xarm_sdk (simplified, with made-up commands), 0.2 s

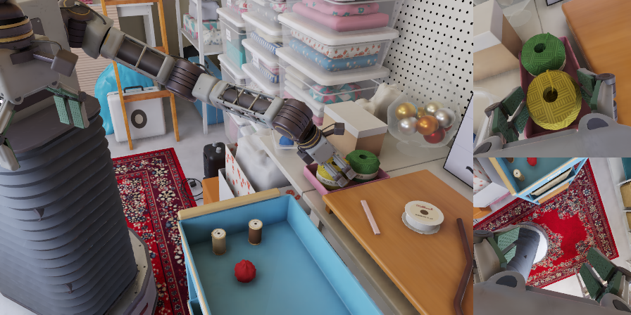R 466 -223 344, 0 0 -100, 0 -100 0, 112. L 823 325 52, 46 46 -76, 71 -71 0, 93. Camera 912 -509 620, -35 75 -56, 91 42 0
right.set_servo_cartesian([466.5, -223.1, 343.8, -179.9, 0.2, 0.0])
right.set_gripper_position(849)
left.set_servo_cartesian([822.6, 324.6, 52.0, -179.7, -40.6, 44.7])
left.set_gripper_position(704)

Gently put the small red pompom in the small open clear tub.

right.set_servo_cartesian([466.5, -223.2, 343.8, -180.0, 0.1, 0.0])
left.set_servo_cartesian([820.8, 323.0, 66.4, -179.7, -40.6, 44.7])
